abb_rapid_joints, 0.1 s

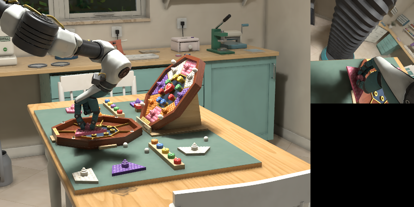R joints -16 66 96 101 -81 -101, 255 -436 878, -1 0 -100, -15 99 0, 13, tips 15 31 124, 24 60 126, 6 59 126, -10 41 58, -21 40 53. Torso joints 446. Base. Camera -989 -1455 1331, 83 51 -24, 52 -85 -2
MoveAbsJ [-16.5,65.6,95.7,101.2,-81.1,-100.9], vmax, fine, tool0;
g_MoveTo 13.1;
Set_thumb [15.5,31.3,124.2];
Set_index [24.1,59.5,125.7];
Set_middle [6.3,59.3,125.8];
Set_ring [-10.0,40.7,57.8];
Set_little [-21.4,40.2,52.7];
Set_torso [445.9];
Set_base [0.0,0.0,0.0];

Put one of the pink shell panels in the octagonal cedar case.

MoveAbsJ [-21.8,67.6,103.1,102.2,-66.3,-85.8], vmax, fine, tool0;
g_MoveTo 0.3;
Set_thumb [16.4,44.2,120.2];
Set_index [22.7,52.8,123.6];
Set_middle [6.0,52.5,123.1];
Set_ring [-10.4,41.1,57.0];
Set_little [-21.4,41.2,50.7];
